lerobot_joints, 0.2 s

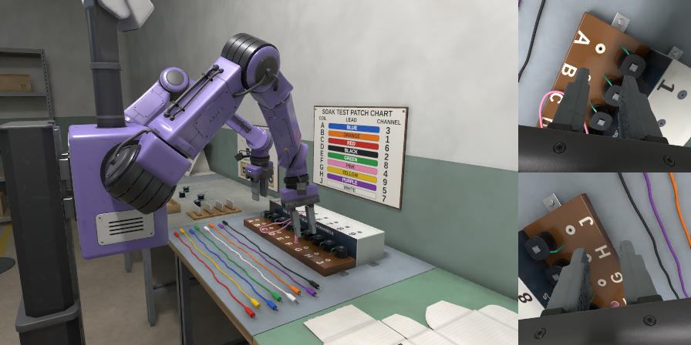R joints 140 6 29 103 -31 -56 -8, 504 -125 114, 11 -13 -98, -96 25 -15, 32. L joints 137 16 23 95 -31 -63 -15, 548 224 126, 8 17 -98, 94 32 13, 32. Torso joints 712. Base. Camera -32 -890 462, 45 87 -20, 89 -46 -1
{"right_j1.pos": 139.5, "right_j2.pos": 6.0, "right_j3.pos": 28.9, "right_j4.pos": 103.1, "right_j5.pos": -30.7, "right_j6.pos": -55.7, "right_j7.pos": -8.0, "right_grip.pos": 34, "left_j1.pos": 137.3, "left_j2.pos": 15.8, "left_j3.pos": 22.9, "left_j4.pos": 95.4, "left_j5.pos": -30.9, "left_j6.pos": -63.4, "left_j7.pos": -15.0, "left_grip.pos": 34, "t1.pos": 712.4, "forward.pos": 0.0, "left.pos": 0.0, "turn_left.pos": 0.0}

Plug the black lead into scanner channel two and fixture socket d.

{"right_j1.pos": 138.9, "right_j2.pos": -0.5, "right_j3.pos": 26.8, "right_j4.pos": 101.6, "right_j5.pos": -29.5, "right_j6.pos": -64.0, "right_j7.pos": -6.9, "right_grip.pos": 34, "left_j1.pos": 137.6, "left_j2.pos": 9.8, "left_j3.pos": 19.0, "left_j4.pos": 99.2, "left_j5.pos": -33.8, "left_j6.pos": -66.3, "left_j7.pos": -12.4, "left_grip.pos": 34, "t1.pos": 712.4, "forward.pos": 0.0, "left.pos": 0.0, "turn_left.pos": 0.0}
